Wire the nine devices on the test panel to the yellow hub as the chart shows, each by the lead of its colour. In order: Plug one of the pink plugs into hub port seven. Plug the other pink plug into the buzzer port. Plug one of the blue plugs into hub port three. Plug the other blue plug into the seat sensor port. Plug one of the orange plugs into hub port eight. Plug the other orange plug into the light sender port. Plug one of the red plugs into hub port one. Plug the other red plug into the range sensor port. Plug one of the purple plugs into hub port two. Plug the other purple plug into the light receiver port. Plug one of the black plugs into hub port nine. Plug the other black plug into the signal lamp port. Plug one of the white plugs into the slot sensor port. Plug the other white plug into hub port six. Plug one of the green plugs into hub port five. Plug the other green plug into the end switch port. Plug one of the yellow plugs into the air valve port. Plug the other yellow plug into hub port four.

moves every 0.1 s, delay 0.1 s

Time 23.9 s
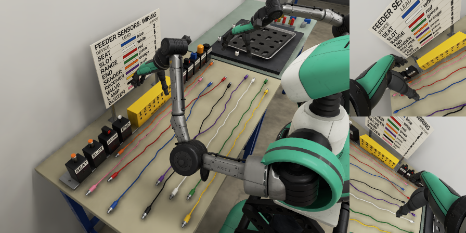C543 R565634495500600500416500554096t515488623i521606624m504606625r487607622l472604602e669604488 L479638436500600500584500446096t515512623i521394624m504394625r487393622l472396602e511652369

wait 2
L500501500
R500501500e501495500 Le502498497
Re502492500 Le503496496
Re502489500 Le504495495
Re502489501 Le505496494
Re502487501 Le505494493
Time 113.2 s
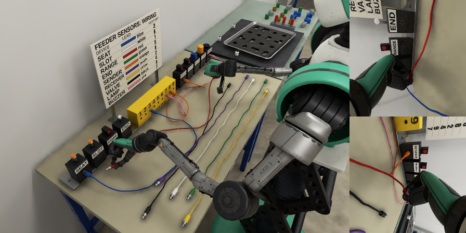C543 R549689525530570565409501540002t515535625i516560626m507544563r490543556l478542551e642658492 L443694393441569457557497418003t515466624i516441626m507455563r490457556l478458551e539648331

R466497458499481500500 L504495506499516499500t502491497i501510496
R466499458499481500500t501513496i502487496 L503495506499516500500t502489497i502512496
R465499458500481500500t502515495i502485495m500501500 L503495506498516500500i502510496
R466499457500481500500t503516494i503483494 L503496507498516499500t502488496i502511496
R466499458499481500500t503518493i503482493 L503495507499516499500t502486495i502513495
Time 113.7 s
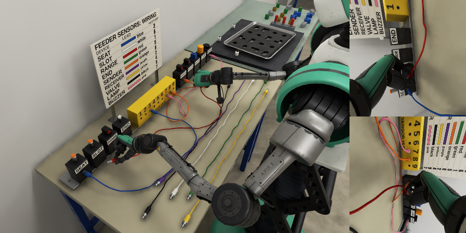C543 R530687502507570571400502507002t514536625i515560626m507545563r490543556l478542551e634659490 L445691397432568474531494405003t515466624i516441625m507455563r490457556l478458551e537641324

R466499459499481500500t503519493i504480492 L504495506499516499500t502485495i502515495
R466499459499481500500 L504495506499516500500t502484494i502517494
R465499459499481500500e476495495 L504495507498517500500t502483494i503517493
R465499459499481500500 L503496507498517499500
R465498459500481500500 L503495506498516499500
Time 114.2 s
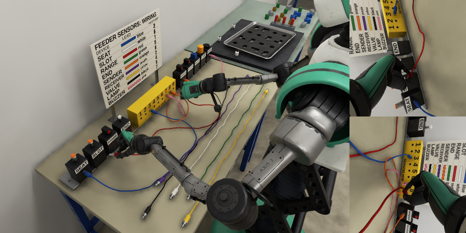C543 R511687480483570569404503473001t514536624i518559626m507545563r490543556l478542551e622659485 L447689401427568492502490400002t515465624i516441625m507455563r490457556l478458551e532632320

R466499459499480499500 L503495506499516499500
R466499460499480499500t505520493 L503495506499516499500
R465499460499481500500 L503495506498516500500
R465499460499481500500 L503496506498516500500t502485494i501515494m500500499
R465498461499481500500 L503495507498516499500t502490497i501510497
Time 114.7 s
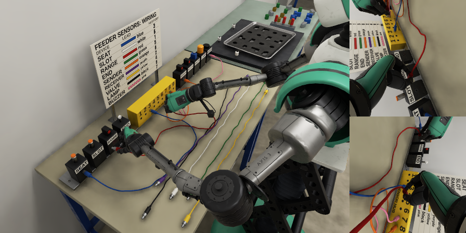C543 R492686458461570559419504442001t514536624i518559626m507545563r490543556l478542551e608654480 L448687405428568511474487404002t515465624i517441625m507455563r490457556l478458551e528624319

R466499466499480500500 L503495507499516499500t502492498i501508498
R469500479499480500500 L503495506499515500500t501493498i501507498
R474501493499483500500t506520493 L503497505499513500500
R482501503498487500500 L502496505499510500500
R490500507498492500500 L501497504499507500500
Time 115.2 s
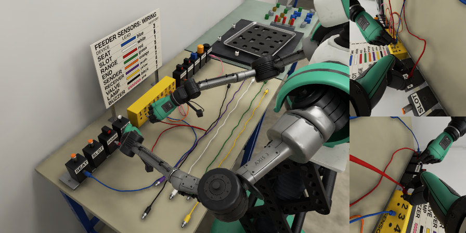C543 R475686445444571544442504419001t515536624i518559626m507545563r490543556l478542551e593645476 L450685409433569527450485415003t516466624i516441626m507455562r490457556l478458551e527626322

R496500506499496500500
Rt504515495i499485495
Rt504510497i499491497
hold
Rt501510497i501491497
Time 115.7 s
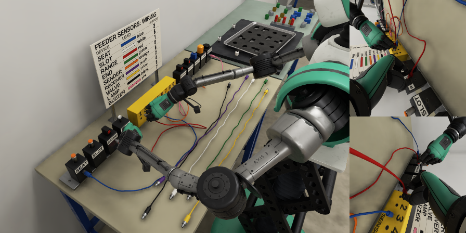C543 R474686446442571540446503416002t518536625i516560626m507545563r490543556l478542551e591642478 L450684410435570530446485417003t516466624i516441626m507455562r490457556l478458551e527626324

hold
hold
R501500502500496501500 L498504500498503497500
R501502503501492502500 L496509501497505495500
R500503504501490502500t499510497i502489497 L496514504498504496500
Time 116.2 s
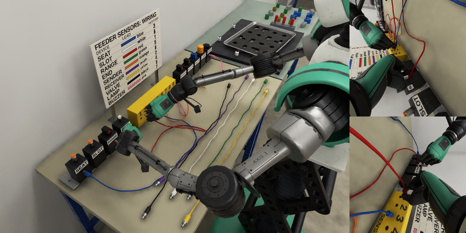C543 R474686446440571538450503414002t518536625i515560626m507545563r490543556l478542551e592641478 L449686409437572530444485419003t516466624i516441626m507455562r490457556l478458551e526627325

R499504504501490501500t499509497i502490497 L497517505
R498509503 L497516504
R496515502500498501500t499509497 L497512503
R496515501 L498506502
R496512501 L500502500
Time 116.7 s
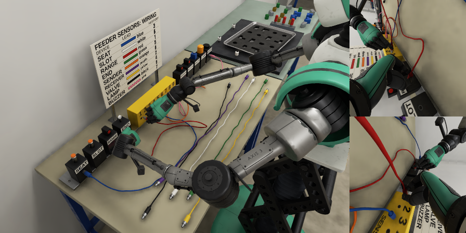C543 R472692448435569532459503409002t516535625i516560626m507545563r490543556l478542551e591640480 L447693411440574531442486420003t516466624i516441626m507455562r490457556l478458551e525631332

R498507502 Lt499493498i501508497m500500501
hold
hold
hold
hold
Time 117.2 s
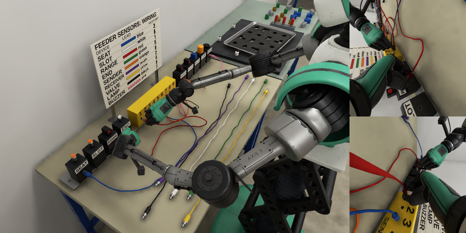C543 R471694448435569532459503409002t515535625i516560626m507545563r490543556l478542551e590640478 L447694411440573531442485420003t515466624i516441625m507455563r490457556l478458551e525631332

hold
hold
hold
hold
hold
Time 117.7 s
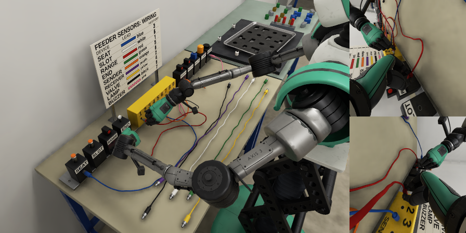C543 R471694448435569532459503409002t515535625i516560626m507545563r490543556l478542551e590640478 L447694411440573531442485420003t515466624i516441625m507455563r490457556l478458551e525631332

hold
hold
hold
hold
hold
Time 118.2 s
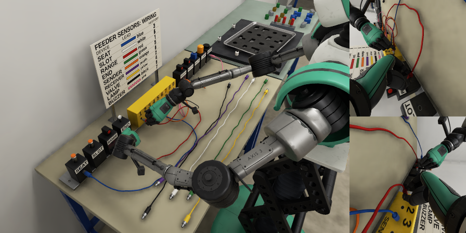C543 R471694448435569532459503409002t515535625i516560626m507545563r490543556l478542551e590640478 L447694411440573531442485420003t515466624i516441625m507455563r490457556l478458551e525631332

R500500500500501499500
R499500499499506498500e497498497 L498499501500496501500
R497500498499510498500 L497499502501493502500
R496500499499508498500e494495496 L497499503501495501500
R497500501t501511497i501489497e494493500 L497500502
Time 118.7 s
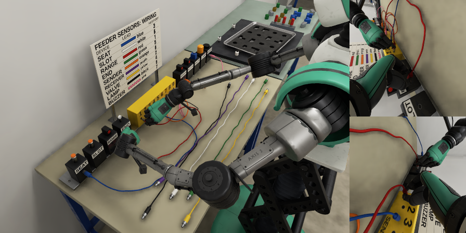C543 R471694448440571536451503413002t515535625i516560626m507545563r490543556l478542551e589639476 L447693412437572528447485417003t515466624i516441625m507455563r490457556l478458551e525631331

R496499503t501510497i501490497e495492501 L495500503t501492498
R496499504e495493500 L496499503
Re497495500 L498499503
Rt500510497
Lt501490497i501509497
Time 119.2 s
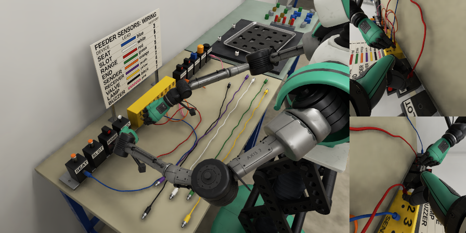C543 R469694449441571537450503413002t516535625i516560626m507545563r490543556l478542551e586636476 L445694413437573527447485416003t515466624i516441625m507455563r490457556l478458551e524632333

Lt501488496i502511496
Lt501492498i501507498
Lt501491497i502509497
R498500501t500514495i502486495 L498500501t501485495i502515495l500500501
R497500503t501515495i503485495 L496500502t502477491i504523491r500500501
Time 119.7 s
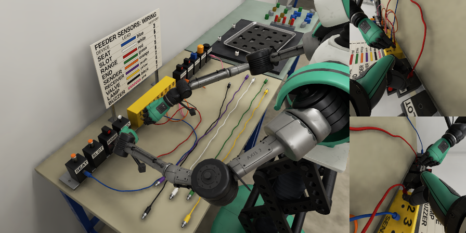C543 R469694449441571537450503413002t515535625i516560626m507545563r490543556l478542551e586636476 L445693413437572527447485416002t516465624i516441625m507455563r490457556l478458551e524632334

R495500505t501517494i503483494e496493500 L495500504t501480492i503521492
R495500505t501520493i503480492e495492501 L494500504t502477490i504523490r500499500
R494501505t501523491i503477490e495491499 L494500504t502474489i505526488l500500499
R494501506t502526489i505475488e495493498 L493500505t503472487i506528486
R494501507t501528488i504472487e496494498 L493500505t502472487
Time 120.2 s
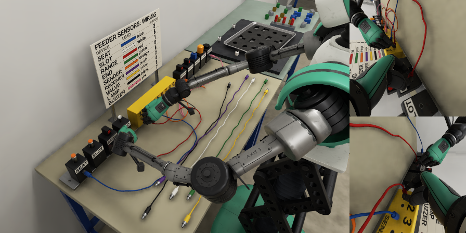C543 R468694450441571537450503413001t517536624i519559626m507545563r490543556l478542551e584633476 L444693414437573527447485416001t517464624i517441625m507455563r490457556l478458551e524632336

R494501506t501531486i502470485e496494498 L492500505
R493501507e496494497 L491500505
R492501507 L491501506
L492501505
hold
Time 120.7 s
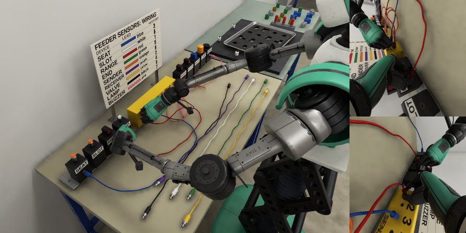C543 R467694451441572537451503413001t517536624i517559626m507545563r490543556l478542551e583631475 L443693415437573527447485417001t518464624i516442625m507455563r490456556l478458551e523632338

R496501505 L495501503
R500501502 L499501500t500472487
R502501501500501501500 L501501499
R502500501
hold
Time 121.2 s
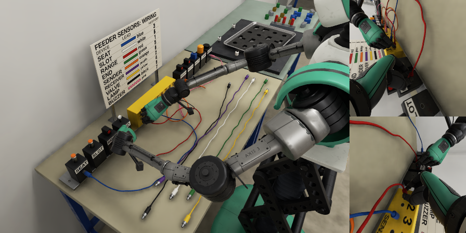C543 R467694450440571537450503414001t516537624i516559626m507545563r490543556l478542551e584631476 L443693414437572527447485417001t517464624i516442625m507455563r490456556l478458551e523632336

hold
Rt501523490i504476489 Lt500479491i504522490
Rt500508497i501491497 Lt500493498i501508498
R500500501t500499500i501500500 Lt500501500i499500500
Rt501499500i501501500 Lt500501500i499499500
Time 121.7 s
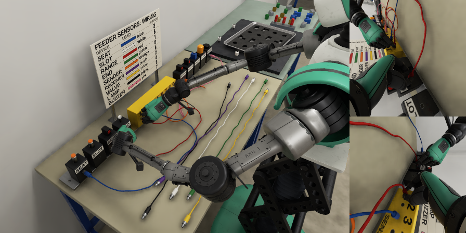C543 R468694450440571537450503414002t515536624i516560626m507545563r490543556l478542551e584632477 L443693414437572527447485416002t516465624i516441625m507455563r490456556l478458551e523632336

Rt500498500i500501500 Lt500501500i499498500
Rt500498500i499501500 Lt500501500i500498500
Rt500494500i499504500m500500502r500499501l500499501 Lt500506500i500494500m500500502r500501501l500501501
Rt500493500i499507499m500501504r500497503 Lt499507500m500501505r500500503
Ri500505499m500499505r500498506l501498505 Lm500501503r500501504l500501504
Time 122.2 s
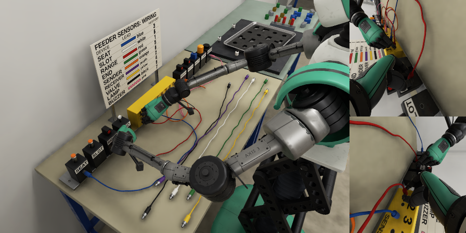C543 R468694451440571537450503414009t515531624i515565626m507545564r490542557l478541551e584632477 L443693414437572527447485416009t516470624i516436625m507455564r490457557l478459551e523632336

Ri500501500m499498507r500499506l501499504 Lt499502500i499498500m500502505r500504505l501501503
R501499499i500499500l501498504 Lm500502504r500502506l501501506
R505494496m500499505r500500502l500500504 L503497498m500502504e499495494
R512488494m500500502r500500502 L507493497500499500500m500500502r500499503l501501504
R524482497500502500500m500500502r500500502l500500502 L512486494499498499500m500499502r500500502l500500502
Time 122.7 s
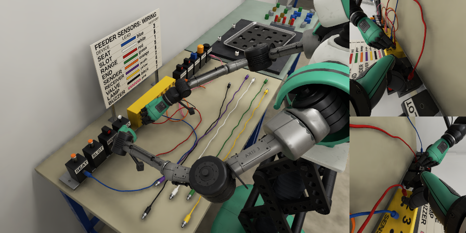C543 R469693450440571537450503414013t515527624i515567625m506543573r490540564l479539558e585632478 L443693414437572527447485416013t515474624i515433626m507459571r490459565l478461558e523632335

R536480503501505500500r500500502 L518482491499497499500l501500501
R541487517501510500500 L520483487500493499500
R542496528500513500500 L521490486500490498500m499499502
R541502534500514500500 L517496486500488497500
R541504536500515500500 L513500488500487497500
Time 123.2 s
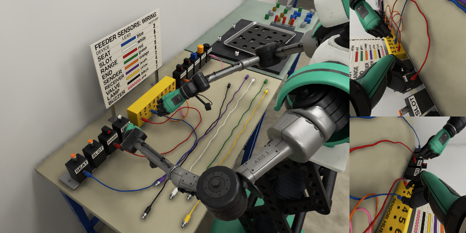C543 R488687457446571546438503422013t515527624i515567625m506543574r490540566l478539559e600638494 L453686408436574519457486411014t515474624i515433626m506457573r490459566l479461559e526624322

R541505536500515500500 L511502489500487497500
R541505536501515500500 L511502489501487497500
R541504535501515500500 L511503488501487497500
R541504535501514500500e536501514 L511503488501486498500
R541504535500514500500 L511502489501486498500
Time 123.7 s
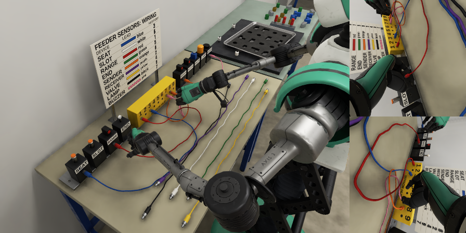C543 R510688477459571558419502441013t515527624i515567625m506543574r490540566l478539559e621645503 L459688401437577504479488403014t515474624i515433626m506457574r490459566l479461559e529619315

R541504536500515499500 L511503489501487498500
R541504536501515499500 L511503488501487498500
R540504536501515500500 L511503487501486499500
R541504536500515500500 L511503488502486499500
R541504536500514500500 L511504488502486500500
